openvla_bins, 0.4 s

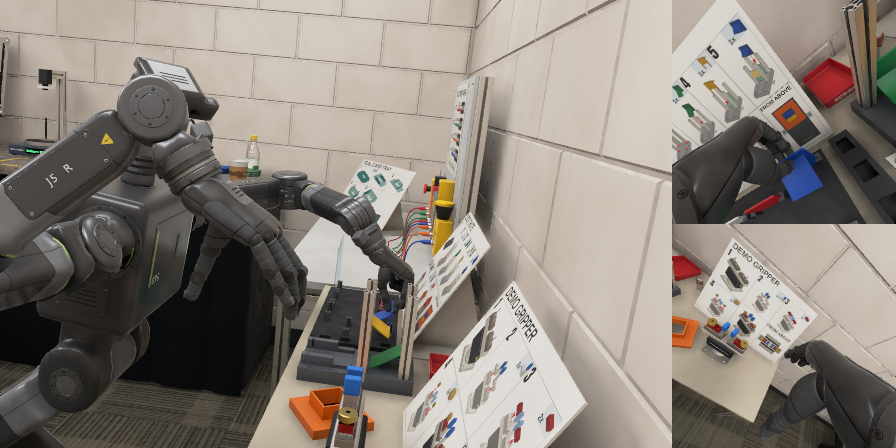R -105 82 684, -10 97 20, 99 12 -8, 96, tips 15 -12 123, 21 106 124, 4 106 125, -13 107 122, -28 104 102. L 128 188 1378, -9 98 20, -99 -11 10, 0, tips 15 -40 124, 24 -53 125, 6 -54 125, -10 -40 59, -21 -39 54. Base. Camera 524, 10 -97 -20

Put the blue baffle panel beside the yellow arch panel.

128 128 128 128 128 128 255 128 128 128 128 128 128 128 128 128 128 128 128 128 128 128 130 112 125 128 128 128 1 128 128 128 128 128 128 128 128 128 127 127 126 127 126 125 128 128 128
